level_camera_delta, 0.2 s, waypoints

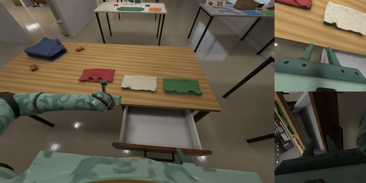R 201 579 43, 5 68 73, -8 73 -68, 40. L -133 493 315, 6 81 58, 100 -1 -8, 47. Base. Camera 1421, 0 80 60, 100 0 0

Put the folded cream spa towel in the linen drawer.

R512486564497500500506 L508502521493501501500 B500500500
